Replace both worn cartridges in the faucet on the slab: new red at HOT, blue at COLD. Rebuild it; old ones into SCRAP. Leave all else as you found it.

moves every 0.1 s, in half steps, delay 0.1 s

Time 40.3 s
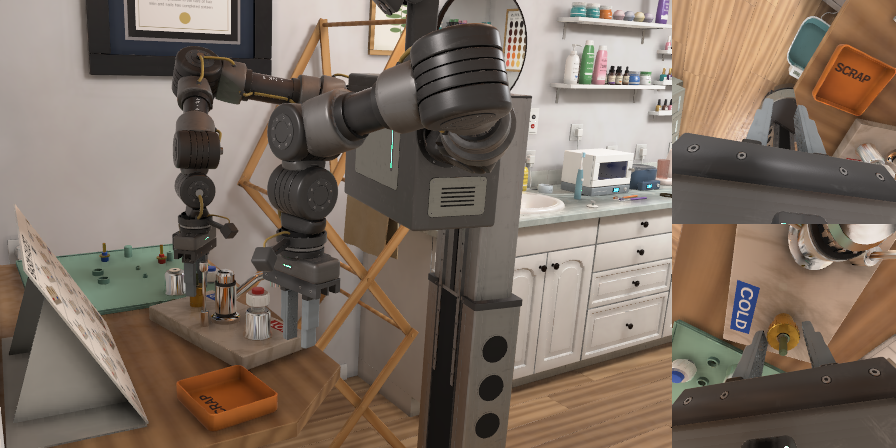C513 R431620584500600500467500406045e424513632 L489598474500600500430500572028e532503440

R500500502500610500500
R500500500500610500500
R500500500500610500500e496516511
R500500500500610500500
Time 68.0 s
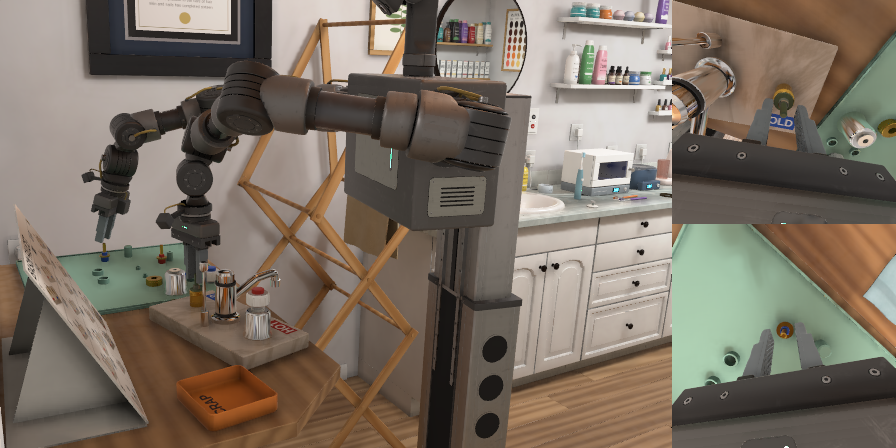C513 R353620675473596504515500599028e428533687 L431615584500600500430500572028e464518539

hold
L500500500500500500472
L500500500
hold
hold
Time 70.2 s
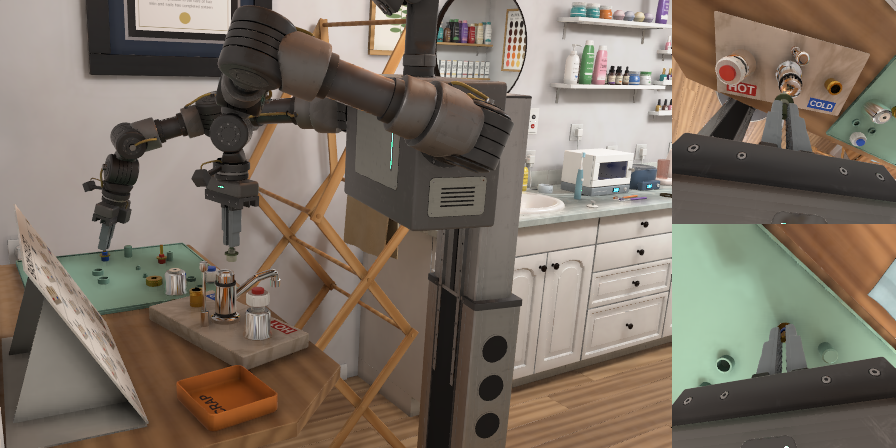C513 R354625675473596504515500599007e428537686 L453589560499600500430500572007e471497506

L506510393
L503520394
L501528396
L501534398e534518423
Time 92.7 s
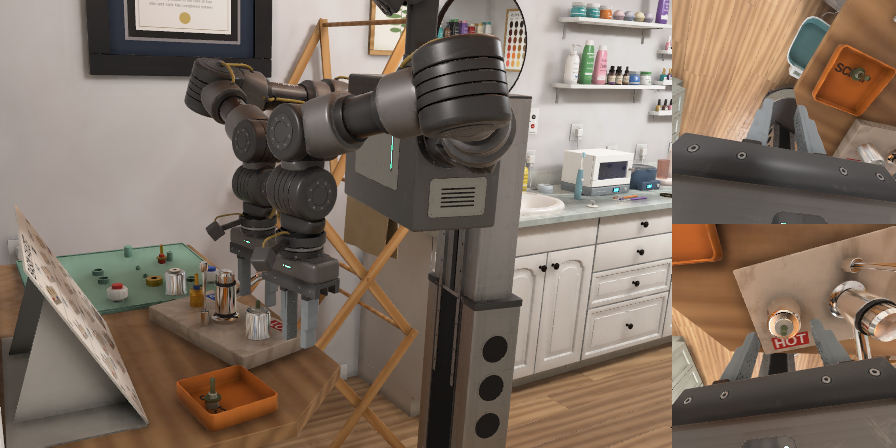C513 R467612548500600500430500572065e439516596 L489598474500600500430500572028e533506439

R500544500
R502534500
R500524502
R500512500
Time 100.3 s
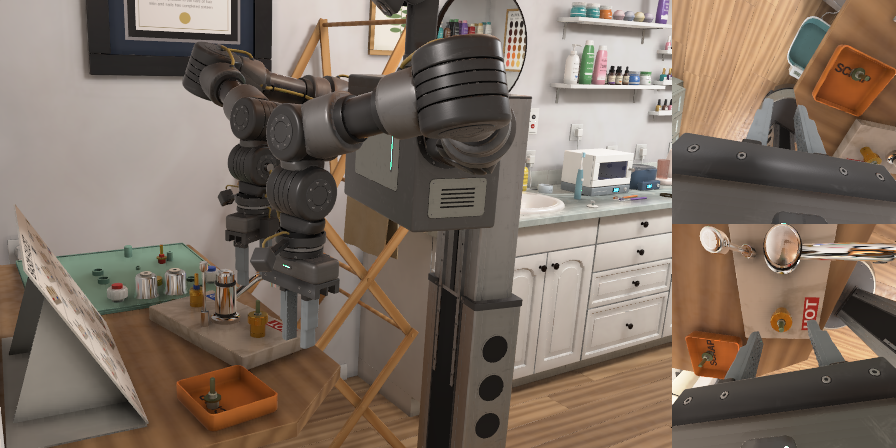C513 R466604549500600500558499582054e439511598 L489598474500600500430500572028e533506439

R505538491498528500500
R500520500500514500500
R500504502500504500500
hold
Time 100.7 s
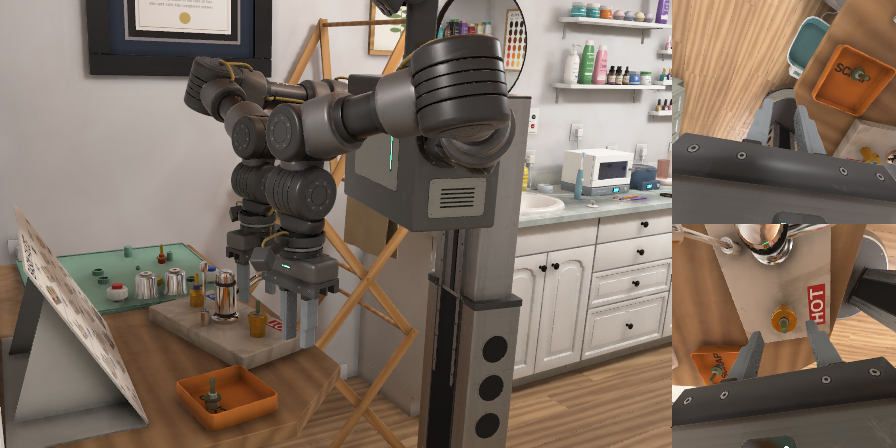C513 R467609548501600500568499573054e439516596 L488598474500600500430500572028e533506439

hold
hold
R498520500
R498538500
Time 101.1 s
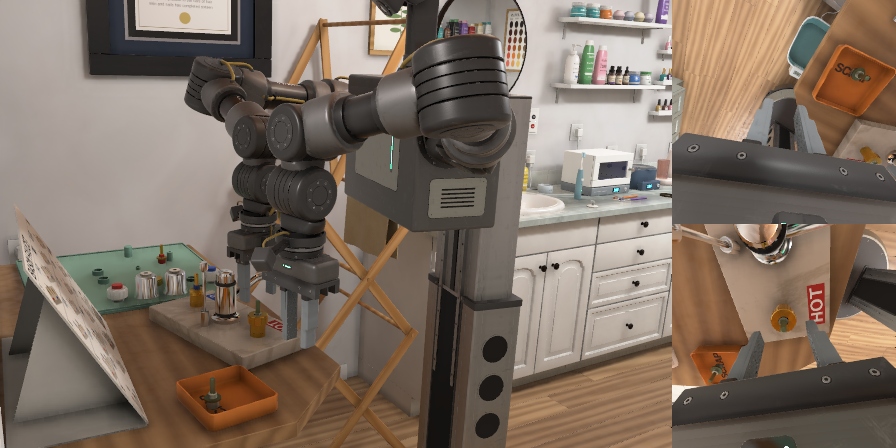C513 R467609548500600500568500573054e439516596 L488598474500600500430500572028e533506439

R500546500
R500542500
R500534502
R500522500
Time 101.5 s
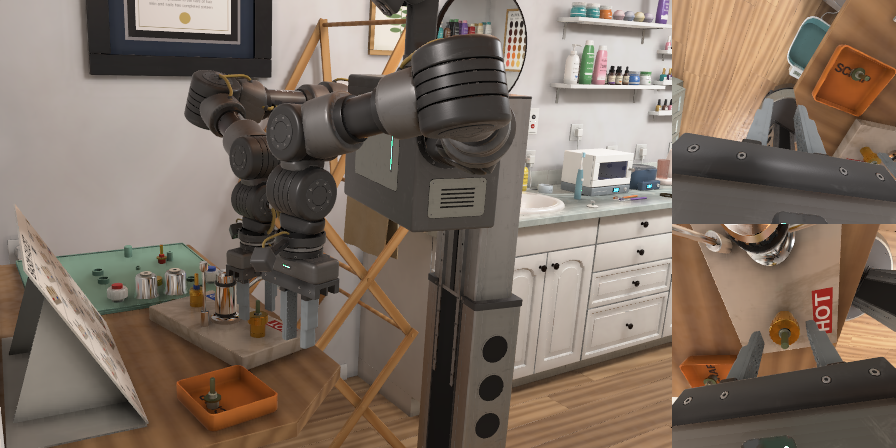C513 R467619548501600500568499574054e439523595 L488598474500600500430500572028e533506439

R500512500
hold
hold
R500498500500500500472
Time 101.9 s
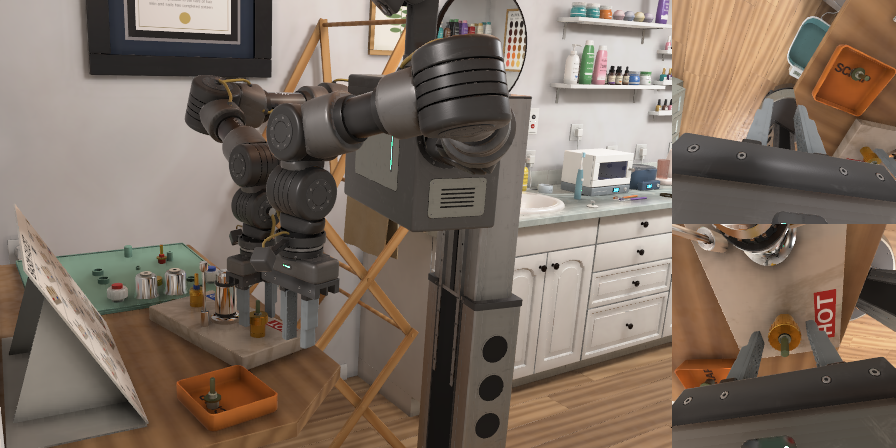C513 R467621548500600500568500574054e439525595 L488598474500600500430500572028e533506439

hold
hold
R500500500
hold
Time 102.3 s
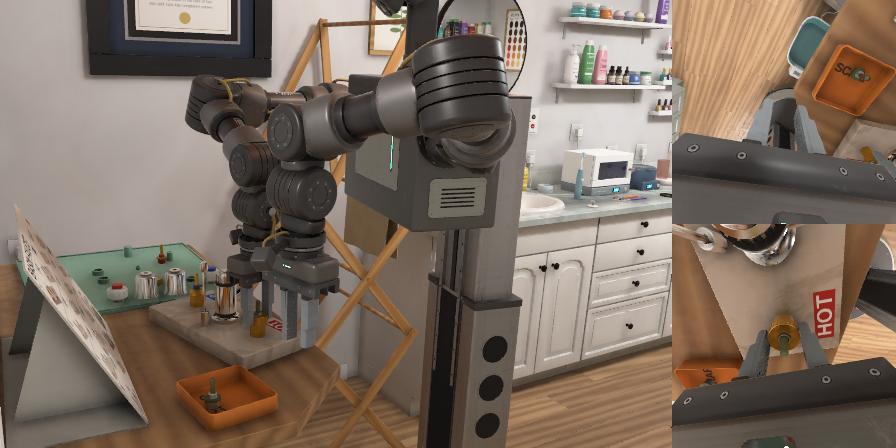C513 R467621548501600500568499574036e439525595 L488598474500600500430500572028e533506439

hold
R500500500498456500500
R500500500498410500500e505474495
R500500500500390500500
R500500500500388502500
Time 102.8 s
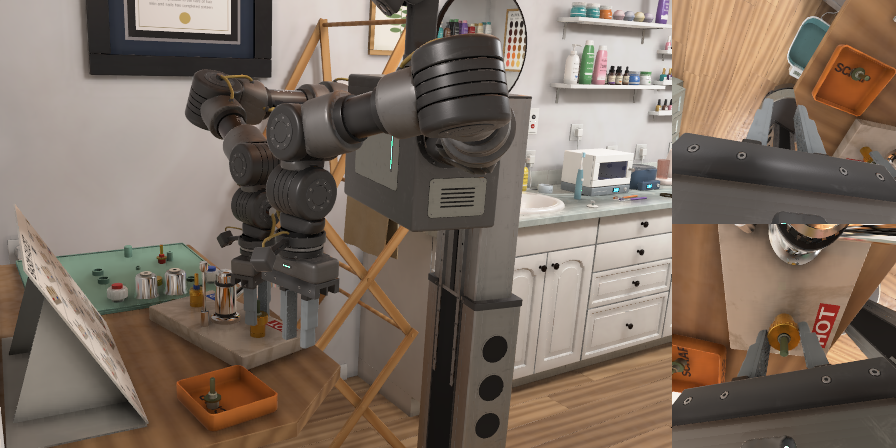C513 R467620548501600500523500597036e440521594 L488598474500600500430500572028e532506439

R500500500498390502500
R500500500498388500500e511468492
R500500500500388500500e507480495
R500500500500388500500
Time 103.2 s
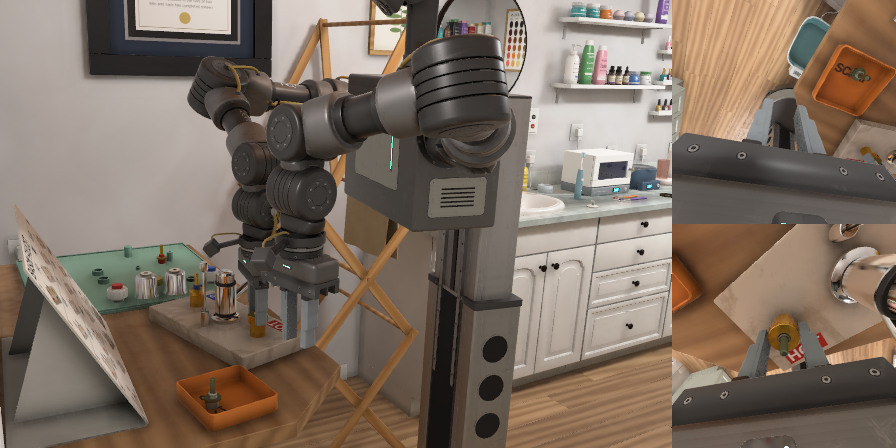C513 R467620548500600500445500584036e443515592 L489598474500600500430500572028e533506439

R500500502500390500500e500502500
R500500502500388500500e496504503
R500500502500388500500e496506503
R500500502500388500500e500502500
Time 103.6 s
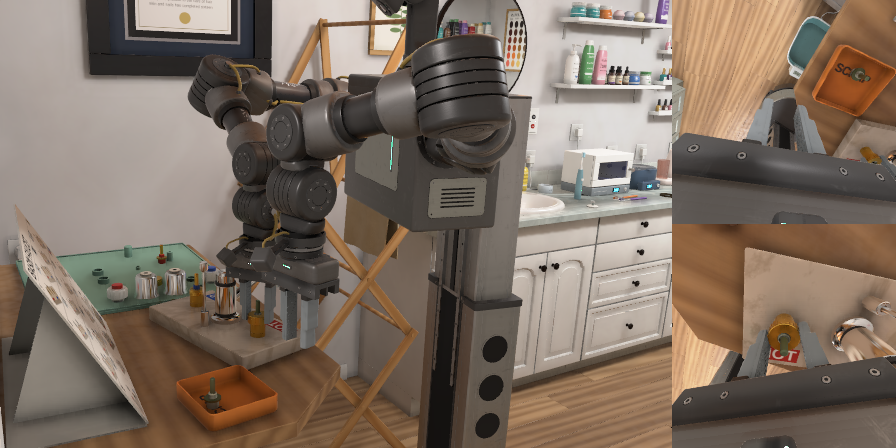C513 R467620548500600500402500518036e442516592 L488598474500600500430500572028e533506439

R498500502500390500500
R498500502500390500500e498500502
R498500502500388500500e495502505
R498500502500388500500e496506503
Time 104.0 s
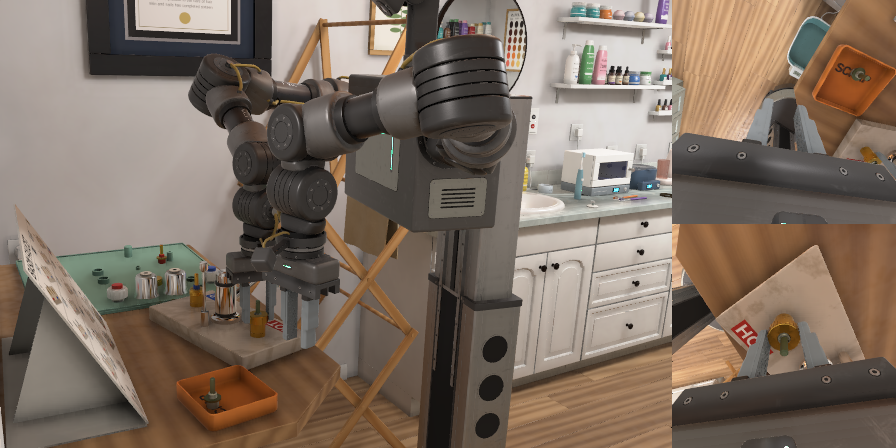C513 R467620548500600500419500441036e442515592 L489598474500600500430500572028e533506439

R498500502500388500500
R498500500500390500500e500500500
R498500500500390500500
R498500500500396500500
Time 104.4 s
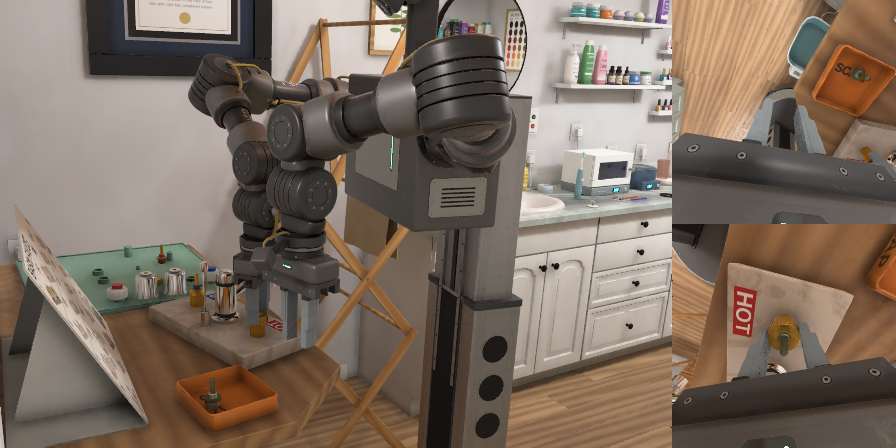C513 R467620548500600500487500401036e443515592 L489598474500600500430500572028e533506439

R498500500500432500500
hold
hold
hold
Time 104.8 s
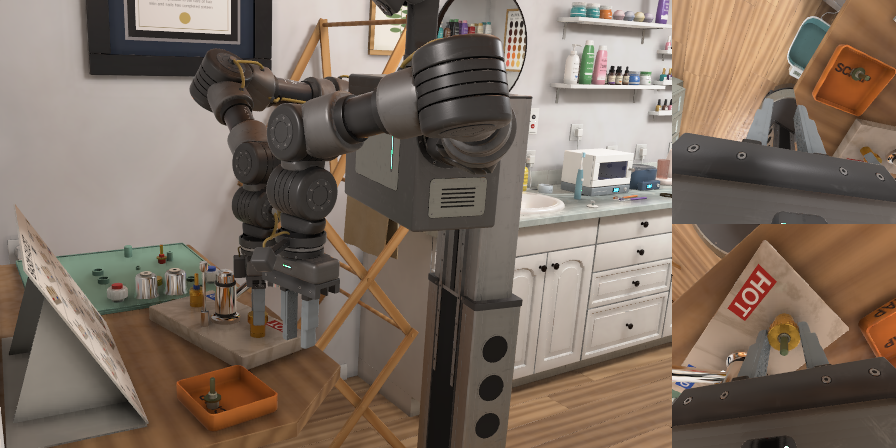C513 R467620548501600500516500401036e444513591 L489598474500600500430500572028e533506439

R498500500500500500510
R498500500500500500509
hold
hold
R500500500500524500500
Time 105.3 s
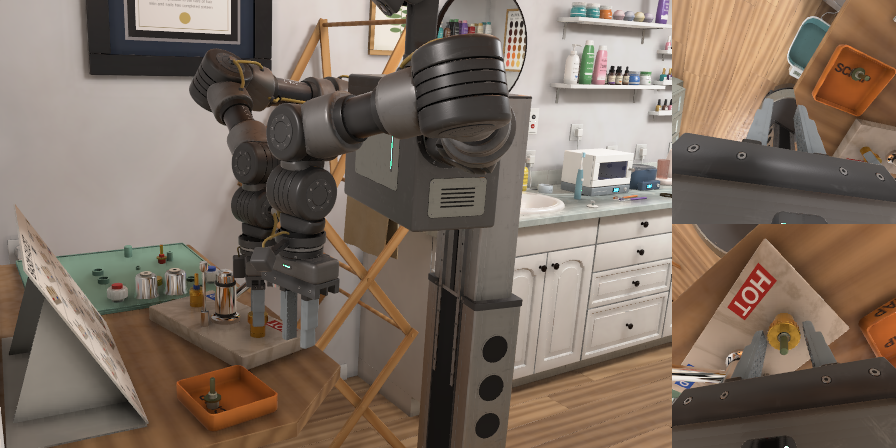C513 R467620548501600500517500401045e444513591 L488598474500600500430500572028e533506439

R500500500500566500500
R500500500500596500500
R500500500500606500500
R500500502500608500500
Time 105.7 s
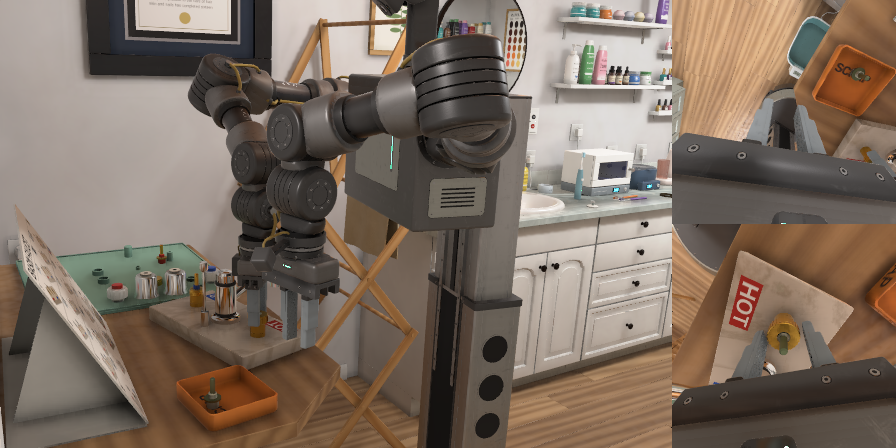C513 R467620548501600500476500403045e442516592 L488598474500600500430500572028e533506439

R500500502500608500500
R500500500500608500500
R500500500502608500500
R500500500502608500500
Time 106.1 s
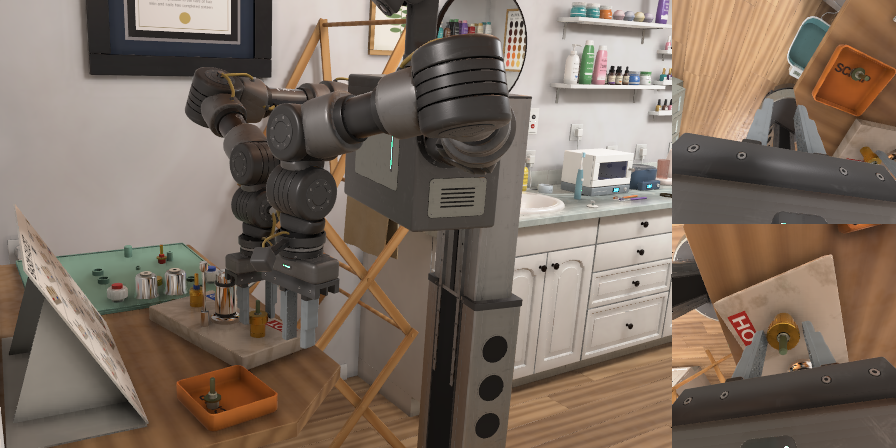C513 R467620548501600500410500457045e439523595 L488598474500600500430500572028e533506439

R500500502500608502500
R500500502500608502500
R502500500500608500500e500502500
R500500500500608500500
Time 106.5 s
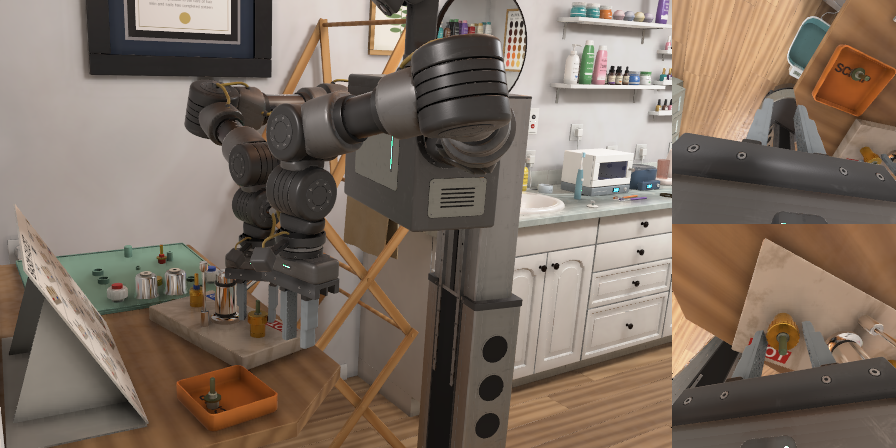C513 R467620548500600500406500534045e438527596 L488598474500600500430500572028e533506439

R500498500500606500500e500498500 Le498502500
R500500500500608500500e502496498 Le500500498
R500500500500608500500
R500500502500608500500e500496500
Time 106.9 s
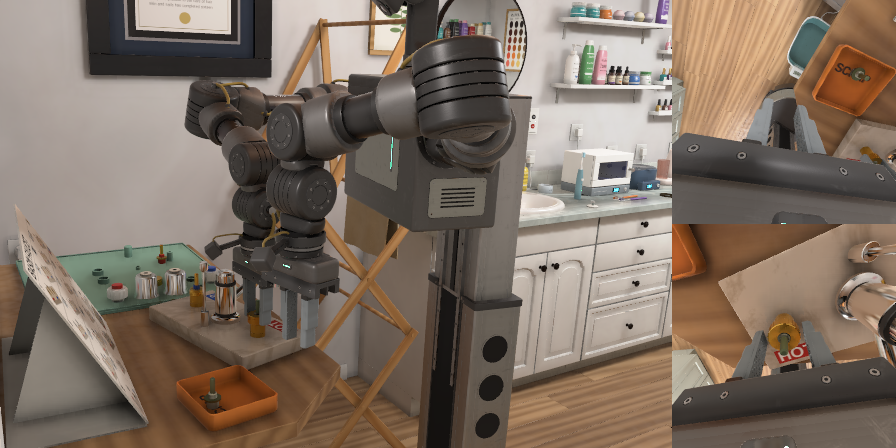C513 R467620548500600500457500590045e438527596 L488598474500600500430500572028e533506439

R500500502500608500500
R500500500502608500500e502498498 Le500500500
R500500500500608500500e502494498
R500500500500608500500
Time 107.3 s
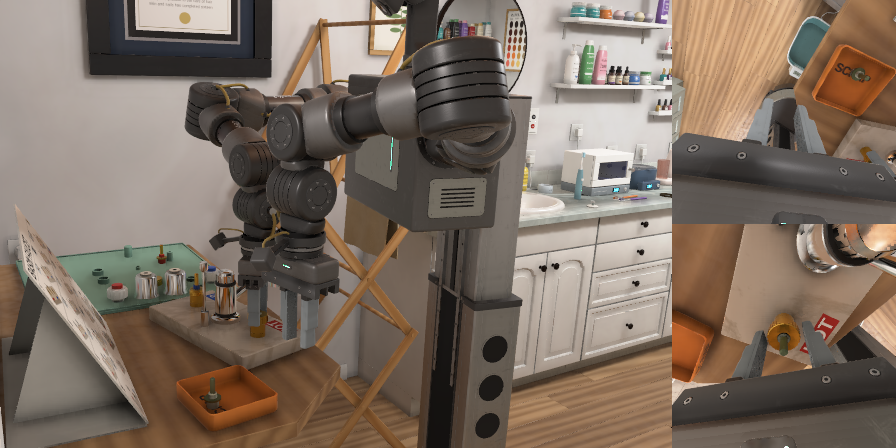C513 R467620548500600500534500594045e439527596 L488598474500600500430500572028e533506439

R500500502500608500500e500496500
R500500502500610500500
R500498500500608500500e500500500
R500500500500608498500e502494500 Le500500500
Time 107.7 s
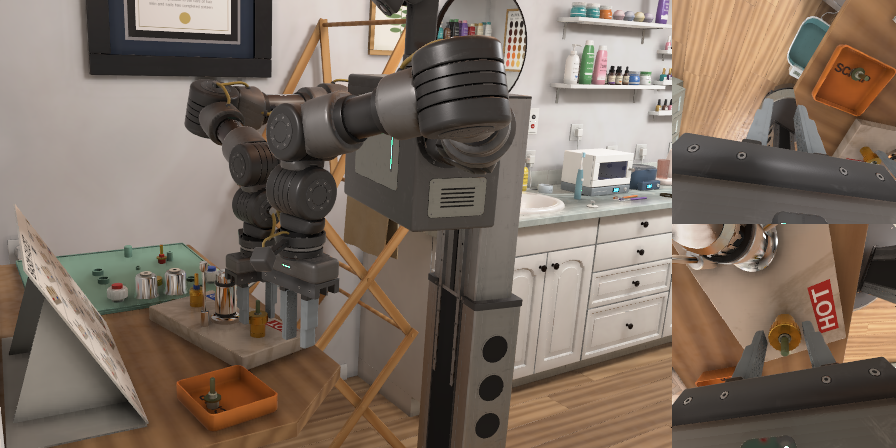C513 R467620548500600500591500542045e438527596 L488598474500600500430500572028e533506439

R500500500500606500500
R500500502500584500500
R500500500500544500500
R500500500
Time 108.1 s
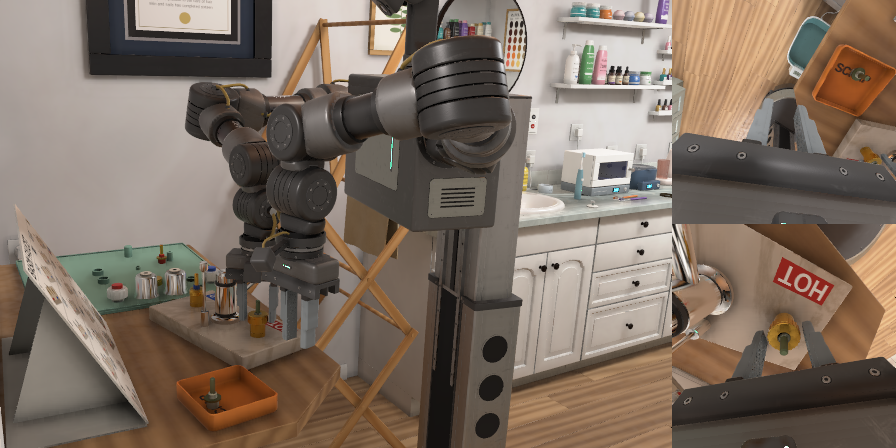C513 R467620548500600500597500477045e438529596 L489598474500600500430500572028e533506439

hold
hold
R500500500500500500481
hold
hold
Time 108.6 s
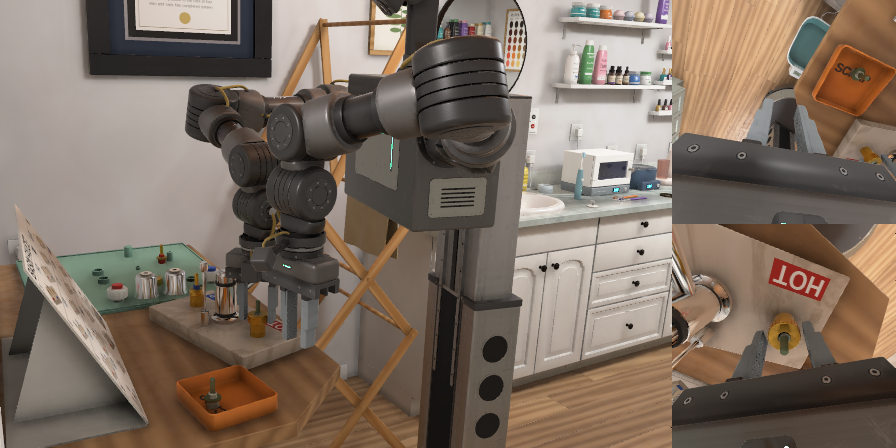C513 R467620548500600500597500475044e438529596 L488598474500600500430500572028e533506439

hold
hold
hold
R498498502500476500500
R500498502500434500500
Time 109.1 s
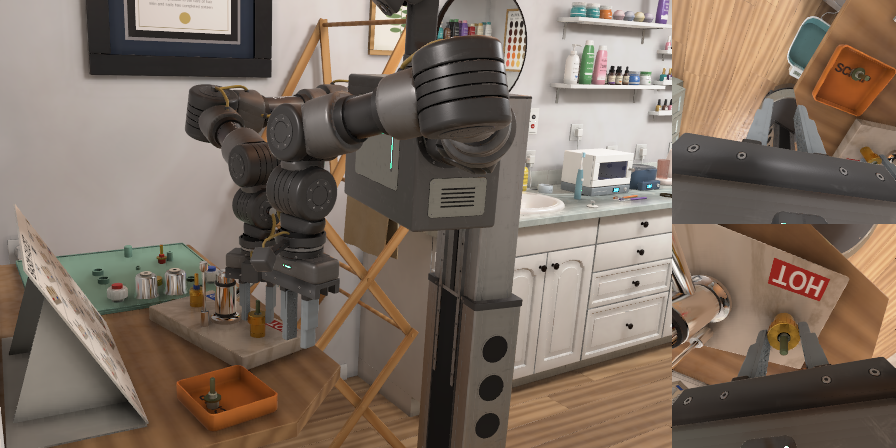C513 R467620548500600500597500477036e438528596 L488598474500600500430500572028e533506439

R498498502500402500500e507470493
R498498502500390500500
R498498502500390500500
R498498502500390500500
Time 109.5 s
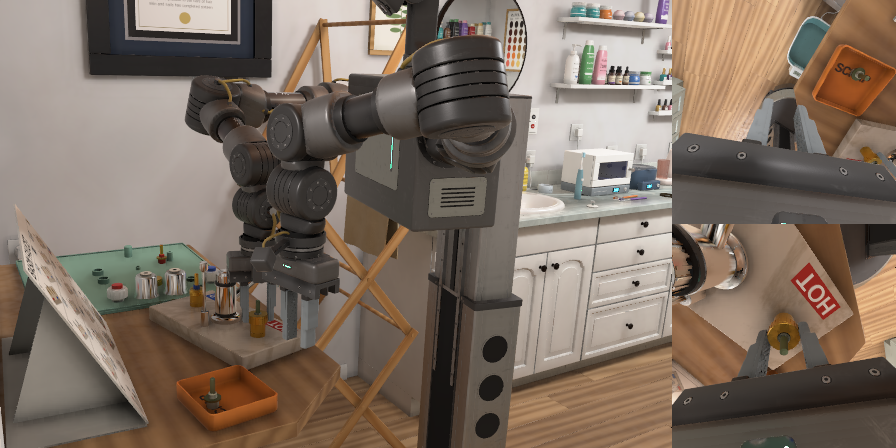C513 R467620548500600500590500544036e439523595 L489598474500600500430500572028e533506439

R498498502500390500500e511472490
R498498500500390500500
R498498500500390500500
R498498500500390502500e512470490
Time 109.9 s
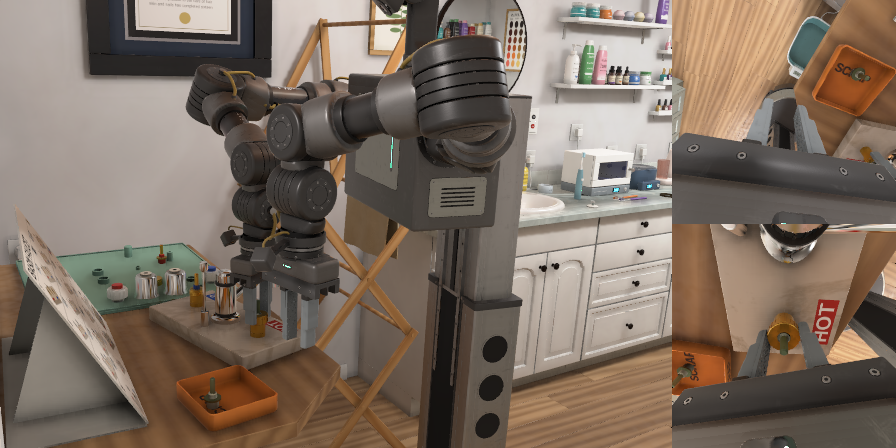C513 R467620548501600500532500595036e441518593 L489598474500600500430500572028e533506439

R498498500500390502500e509482492
R498498500498390500500
R498498500500390500500e504494497
R498498500498390500500e498500502
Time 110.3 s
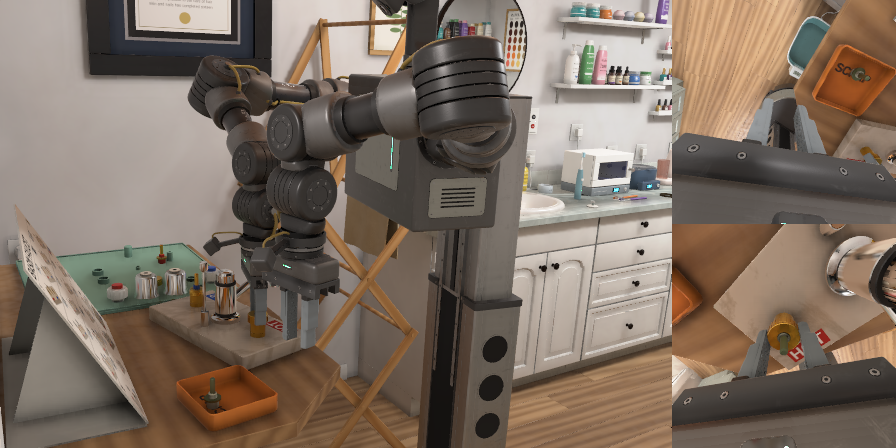C513 R467620548501600500453500588036e443515592 L488598474500600500430500572028e533506439

R498498500498392500500e498500502
R498498500498390500500e498500502
R498498500500390500500
R498498500500390500500e500502500
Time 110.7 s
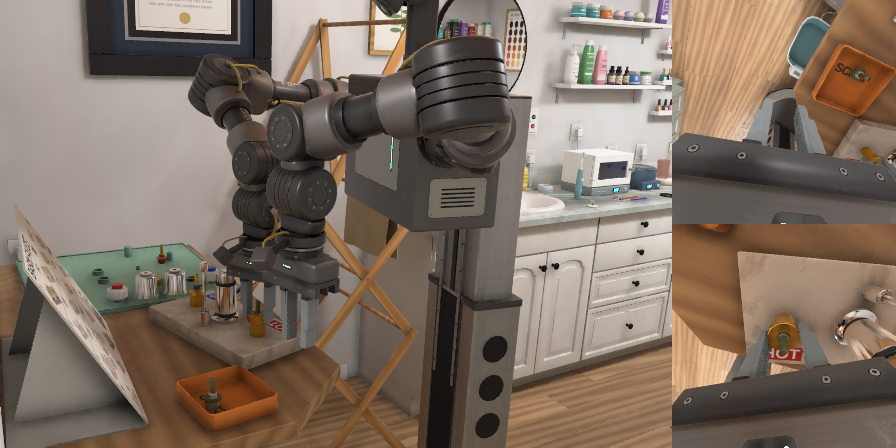C513 R467620548500600500404500529036e443515592 L489598474500600500430500572028e533506439

R498498500500390500500
R498498500498390500500e500502500
R500498500498392500500
R500498500500392500500e496504503
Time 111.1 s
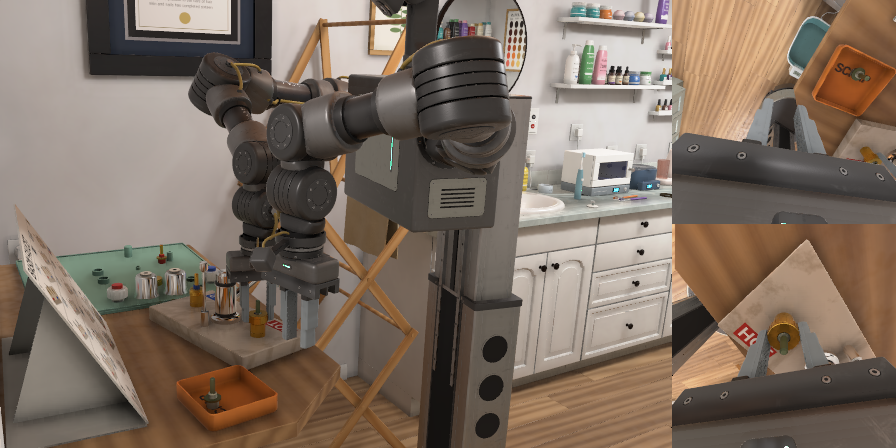C513 R467620548500600500413500451036e443514592 L489598474500600500430500572028e533506439

R500498500500390500500
R500498500500390500500e500500500
R500498500500390500500e498500502
R500498500500392500500
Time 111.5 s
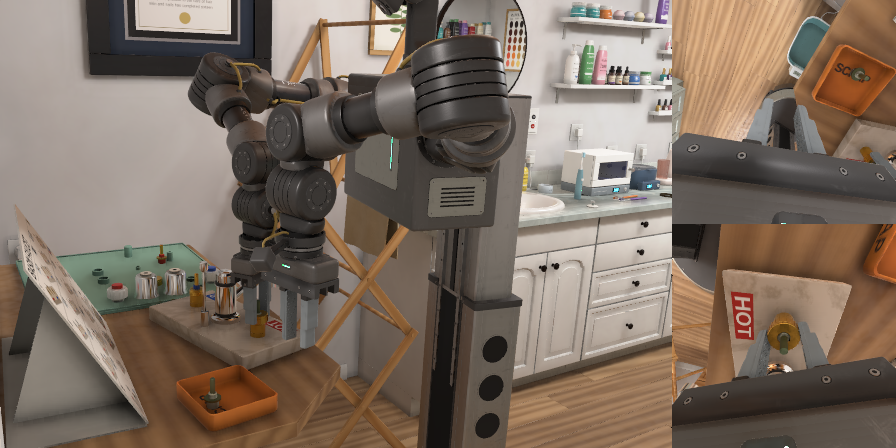C513 R467620548500600500473500404036e442515592 L488598474500600500430500572028e533506439

R500498500500414500500
R500498500500456500500
hold
hold
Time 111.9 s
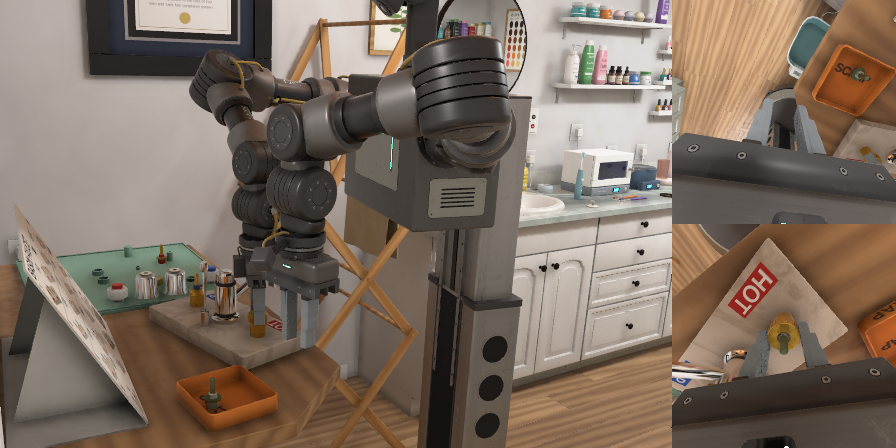C513 R467620548500600500522500402036e444513591 L489598474500600500430500572028e533506439

R500500500500500500510
R500500500500500500509
hold
hold
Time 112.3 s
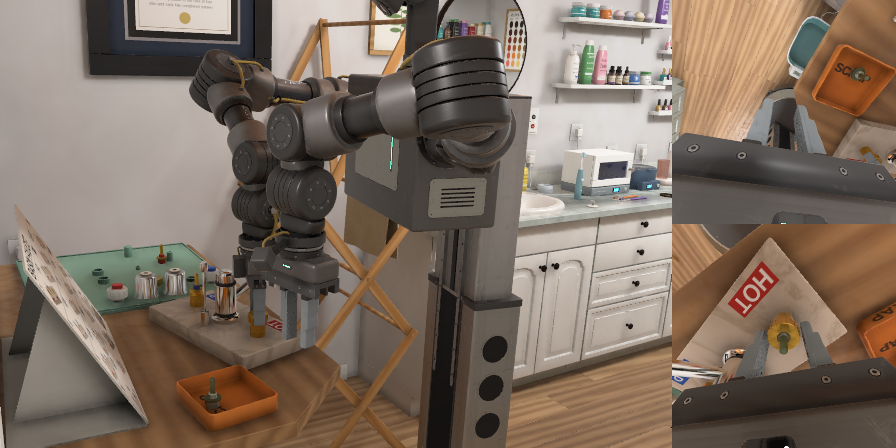C513 R467620548500600500522500403046e444513591 L488598474500600500430500572028e533506439

R500500502500508500500
R500500502500544500500
R500498502500584500500
R500498500500604500500
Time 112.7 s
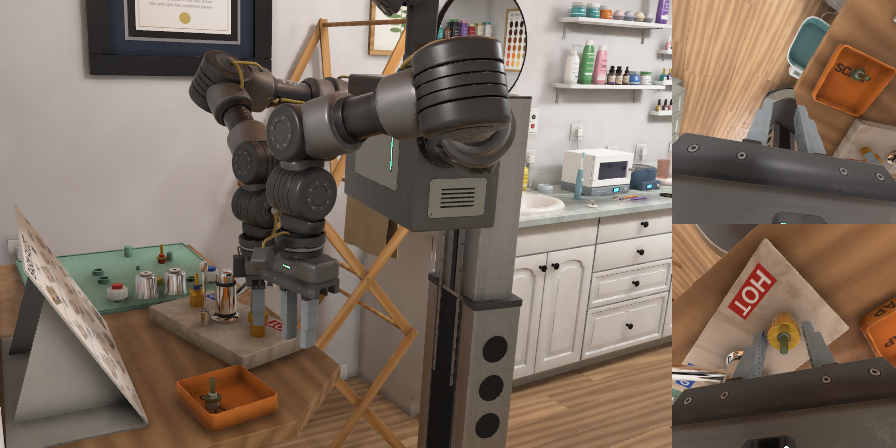C513 R467620548500600500501500400045e442515592 L489598474500600500430500572028e533506439

R498500500500608500500
R500502500500610500500
R500500500500610500500
R500500502500610500500
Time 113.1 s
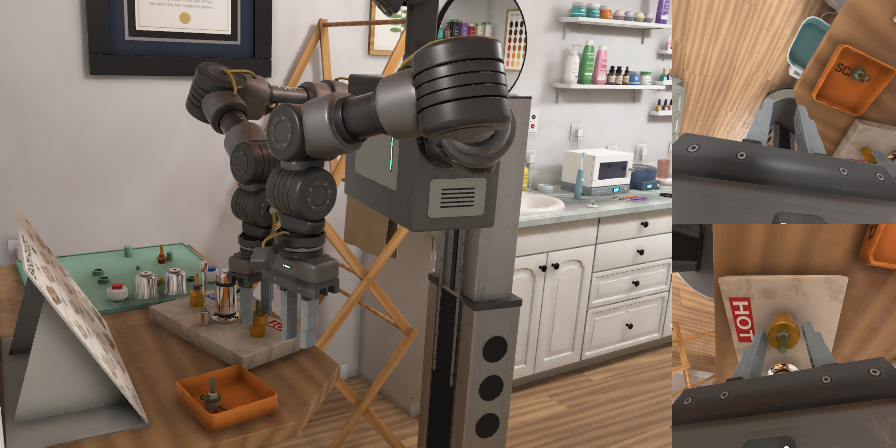C513 R467620548501600500437500422045e440520594 L488598474500600500430500572028e533506439

R500500502500610500500
R500500500500610500500
R500500500502610500500
R500500500502610500500e502500498
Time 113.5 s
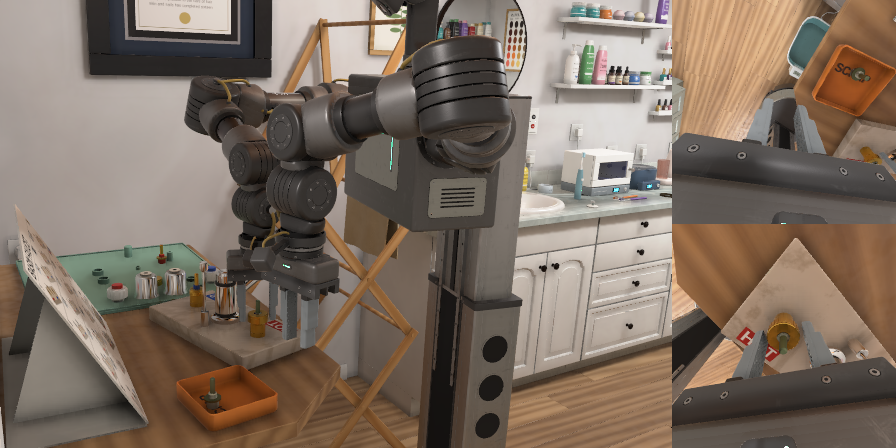C513 R467620548501600500400501501045e438527596 L488598474500600500430500572028e533506439

R500500500500610502500
R500498500500608502500e500500500 Le500500500
R502500502500608500500e502496498 Le500504500
R500500502500608500500
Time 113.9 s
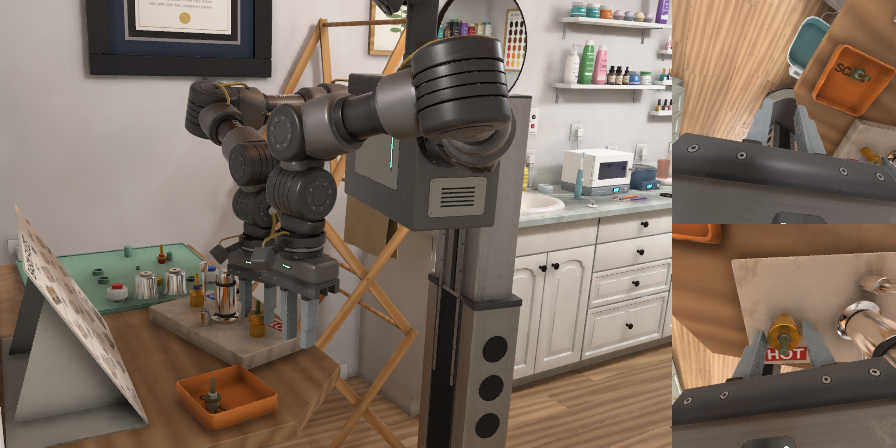C513 R467620548500600500424500565045e438527596 L489598474500600500430500572028e533506439

R500500500500610500500e502494498 Le500502500
R500500500500610500500
R500498500500608500500e500502500 Le500500500
R500500500500610500500e500496500 Le500498500
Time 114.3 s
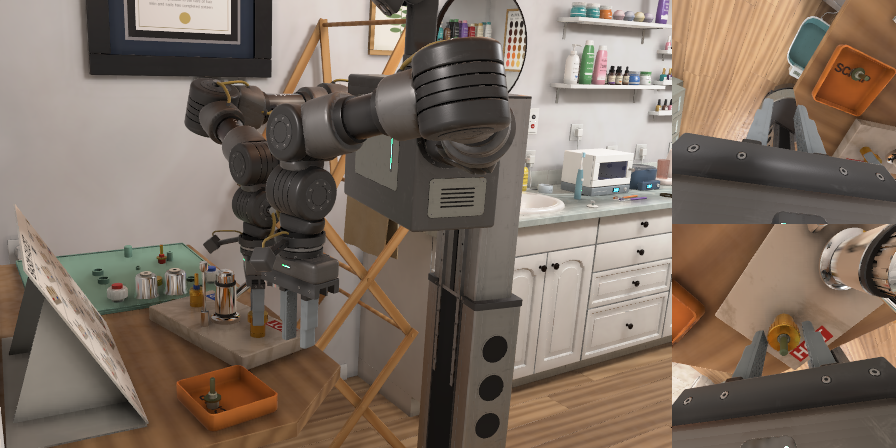C513 R467620548500600500503500600045e438527596 L488598474500600500430500572028e533507439

R498500502500610500500
R500500502500610500500e500496500
R500500500500610500500e502496498
R500500500500608500500e500502500
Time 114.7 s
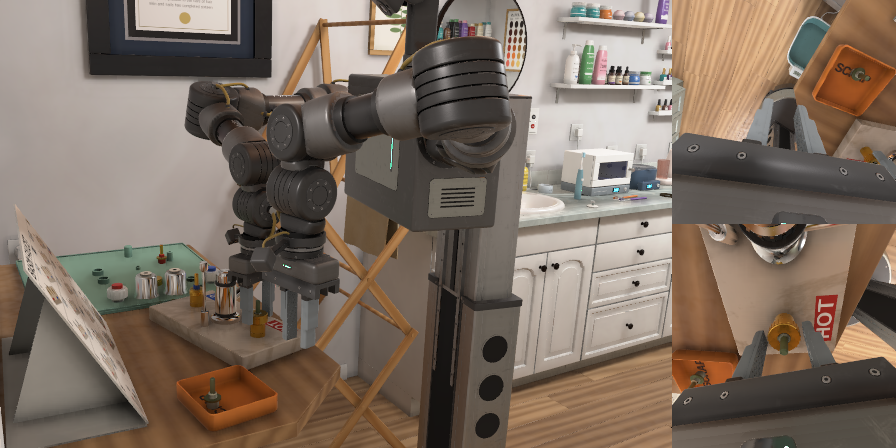C513 R467620548500600500574500567045e439526596 L488598474500600500430500572028e533507439

R502500500500608498500e500498500 Le498502500
R500500502500608498500
R500498500500602500500
R500502502500566500500
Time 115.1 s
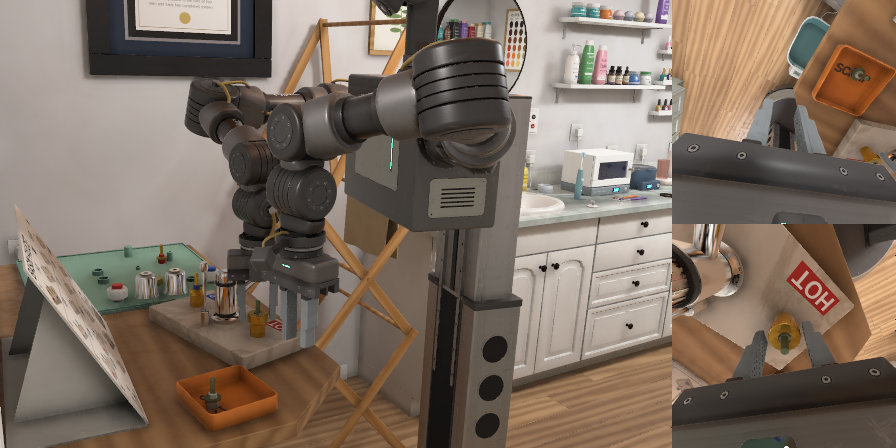C513 R467620548500600500600500495045e438528596 L488598474500600500430500572028e533507439

R500500500500526500500
hold
hold
R500500500500500500481
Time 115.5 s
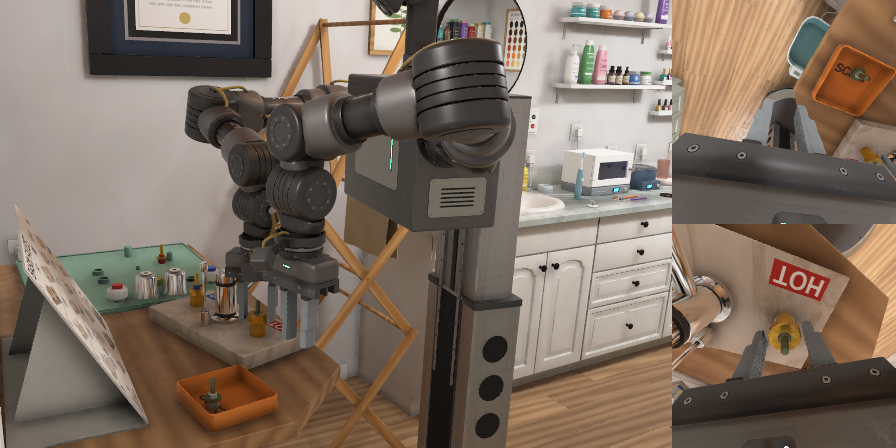C513 R467620548500600500597500475045e438529596 L488598474500600500430500572028e533507439

hold
hold
hold
R498500502500492500500e500488498
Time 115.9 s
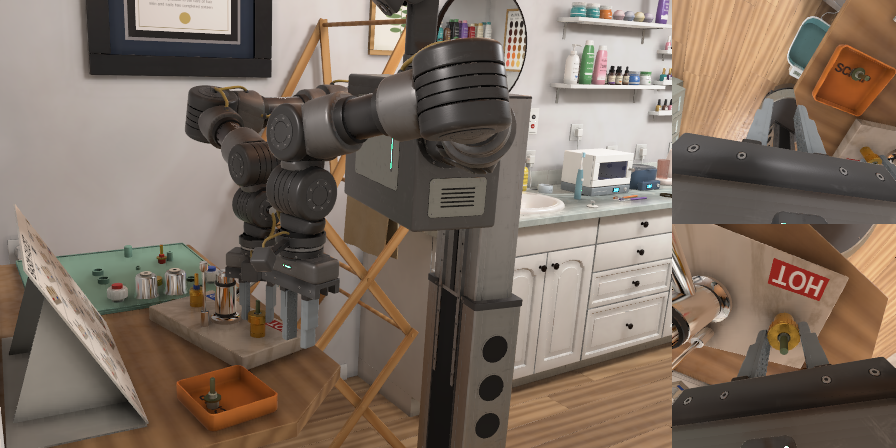C513 R467620548500600500597500475036e438529596 L489598474500600500430500572028e533507439

R498500502500454500500
R498498502500416500500
R498498502500396500500
R498498500500390500500
